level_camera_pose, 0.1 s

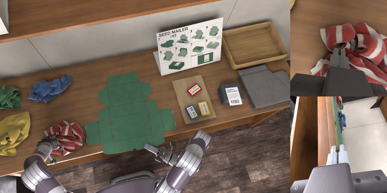R 5 1389 232, -89 0 45, -1 -100 0, 6. L -541 1347 269, -12 83 54, 98 0 22, 3. Base. Camera 1390, 0 93 37, 100 0 0
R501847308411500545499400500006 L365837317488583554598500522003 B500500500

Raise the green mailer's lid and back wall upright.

R501848308411501545499400500000 L365837317488583554598500522000
